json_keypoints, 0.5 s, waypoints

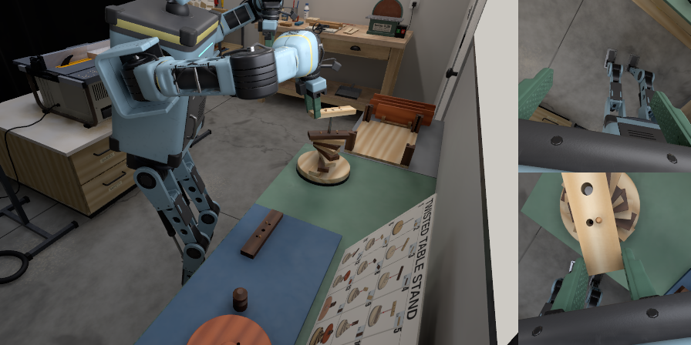R 484 -58 250, 21 8 -97, 50 -87 4, 38. L 305 238 351, 1 0 -100, 0 -100 0, 110. Base. Camera 422 -1058 687, -9 82 -57, 99 13 3
{"right": {"points": [458.4, -67.7, 367.0, 469.5, -32.8, 249.1, 498.4, -82.9, 251.2]}, "left": {"points": [304.0, 237.3, 471.3, 304.9, 172.5, 351.2, 304.9, 302.5, 351.5]}, "base": [0.0, 0.0, 0.000]}

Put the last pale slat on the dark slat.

{"right": {"points": [456.0, -74.2, 329.2, 471.5, -38.3, 213.2, 495.6, -79.6, 213.5]}, "left": {"points": [304.1, 237.0, 471.2, 304.9, 172.3, 351.1, 304.9, 302.3, 351.3]}, "base": [-0.1, -0.1, 0.000]}
